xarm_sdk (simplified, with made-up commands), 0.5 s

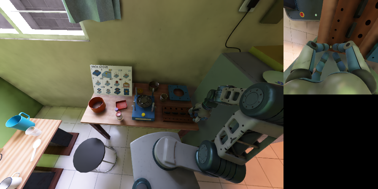R 245 -310 84, 0 0 -100, 72 -69 0, 22, tips 0 -21 157, 21 0 157, 0 21 157, -21 0 158. Base. Head -11 52. Camera 14 149 771, 60 -12 -79, -19 -98 0
arm.set_servo_cartesian([244.5, -309.7, 83.7, -179.9, 0.0, 46.3])
arm.set_gripper_position(118)
arm.move_thumb(0.0, -20.7, 157.3)
arm.move_index(20.6, 0.0, 157.1)
arm.move_middle(0.0, 20.6, 157.5)
arm.move_ring(-20.6, 0.0, 157.5)
base.move(0.0, 0.0, 0.0)
head.move(-11.0, 52.3)

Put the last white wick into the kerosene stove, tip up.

arm.set_servo_cartesian([244.3, -309.1, 71.6, -179.9, 0.0, 46.0])
arm.set_gripper_position(64)
arm.move_thumb(0.0, -15.7, 157.3)
arm.move_index(16.6, 0.0, 157.1)
arm.move_middle(0.0, 15.6, 157.5)
arm.move_ring(-15.6, 0.0, 157.5)
head.move(-10.9, 52.2)
